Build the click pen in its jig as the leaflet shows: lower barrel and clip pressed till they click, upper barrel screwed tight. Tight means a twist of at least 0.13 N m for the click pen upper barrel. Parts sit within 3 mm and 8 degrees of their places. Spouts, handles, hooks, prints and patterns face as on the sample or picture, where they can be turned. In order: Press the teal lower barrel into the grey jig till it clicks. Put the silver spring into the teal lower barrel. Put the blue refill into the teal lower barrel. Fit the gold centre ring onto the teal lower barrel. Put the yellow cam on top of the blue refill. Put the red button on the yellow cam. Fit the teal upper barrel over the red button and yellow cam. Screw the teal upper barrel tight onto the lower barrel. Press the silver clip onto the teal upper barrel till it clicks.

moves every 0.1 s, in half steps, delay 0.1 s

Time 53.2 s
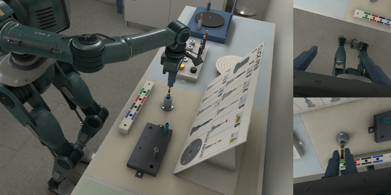C545 R529667436500600500464500407018e465605398 L486616490501600499464500407110e495578563

hold
hold
R500496500
R500484500
R500470500
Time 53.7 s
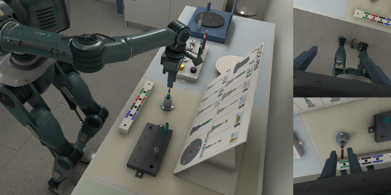C545 R529666436500600500464500407024e465605398 L486616490501600499464500407110e495578563

R501462494
R499462484
R495480460
R490504438
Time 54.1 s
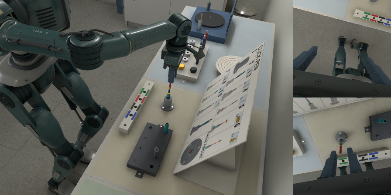C545 R529659434500600500464500407024e464602397 L486616490501600499464500407110e495578563

R489524417
R489534408
R488542405
R486548409
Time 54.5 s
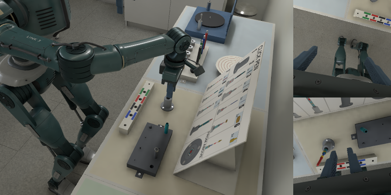C545 R527663419500600500464500407024e460603385 L486616490501600499464500407110e495578563

R488550419
R491550431
R494544457
R499532479
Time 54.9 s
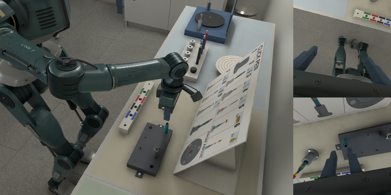C545 R524674401500600500464500407024e455608376 L486616490501600499464500407110e495578563

R500518496
hold
hold
hold
R500510500
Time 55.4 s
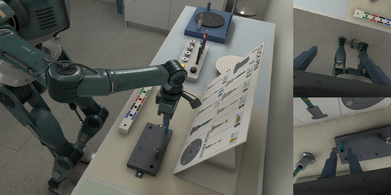C545 R524678399500600500464500407024e454610375 L486616490501600499464500407110e495578563

R500520500
R499534502
R501538503
R500534500
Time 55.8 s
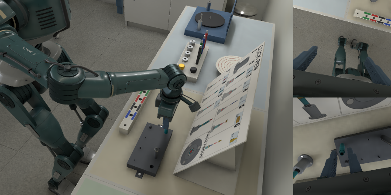C545 R524683400500600500464500407024e454612376 L486616490501600499464500407110e495578563

R500524500500500500475
R501512498
hold
R500500500
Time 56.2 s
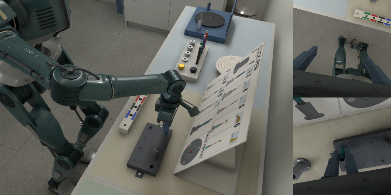C545 R524687399500600500464500407012e454615377 L486616490501600499464500407110e495578563

hold
hold
R500498500
R500484500
R500466500
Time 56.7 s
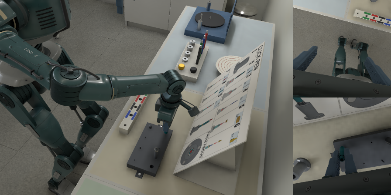C545 R524687400500600500464500407012e454615377 L486616490501600499464500407110e495578563

R501448507
R503436517500502500500
R504430542500512500500
R507430565500524500500
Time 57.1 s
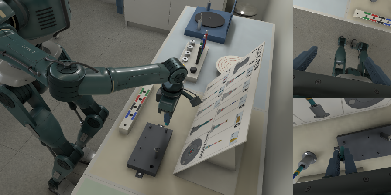C545 R524675402500600500462500407012e454610376 L486616490501600499464500407110e495578563

R509432579499536502500
R510436585501544503500
R509440588502548501500
R509444588500548500500
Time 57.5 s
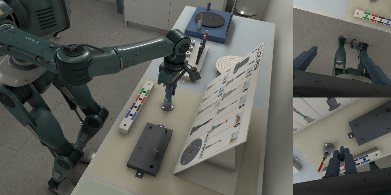C545 R526663416500600500442500418012e459603383 L486616490501600499464500407110e495578563

R509456582500548500500
R508472572502548501500
R506494547502538501500
R502510523500524500500
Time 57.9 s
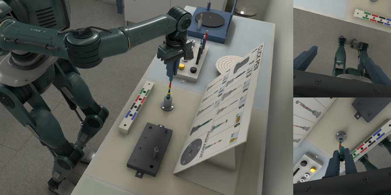C545 R528653434500600500418500443012e464599395 L486616490501600499464500407110e495578563

R501512507500512500500
hold
hold
hold
R502510501
